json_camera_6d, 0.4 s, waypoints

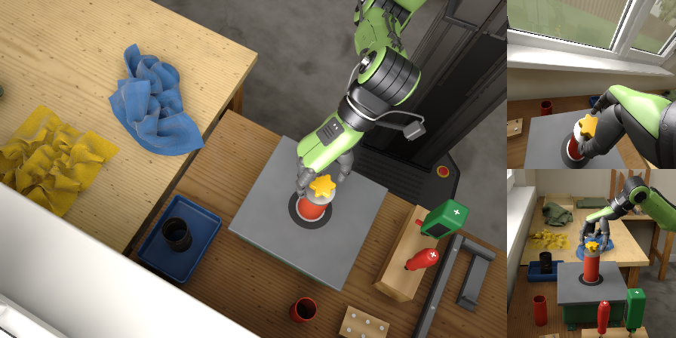R 120 27 777, 7 59 81, -92 35 -18, 40, tips 15 9 124, 15 85 126, 6 44 74, -10 40 66. Base. Camera 1775, 4 -37 -93
{"arm": {"position": [0.120, 0.027, 0.777], "rotation": [0.391, 0.727, -0.564, -0.918, 0.352, -0.183], "gripper": 0.040, "thumb": [0.015, 0.009, 0.124], "index": [0.015, 0.085, 0.126], "middle": [0.006, 0.044, 0.074], "ring": [-0.010, 0.040, 0.066]}, "base": [0.000, 0.000, 0.000]}

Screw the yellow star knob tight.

{"arm": {"position": [0.121, 0.029, 0.776], "rotation": [0.624, 0.714, -0.318, -0.781, 0.565, -0.265], "gripper": 0.040, "thumb": [0.015, 0.009, 0.124], "index": [0.016, 0.085, 0.126], "middle": [0.006, 0.044, 0.074], "ring": [-0.010, 0.040, 0.066]}, "base": [0.000, 0.000, 0.000]}
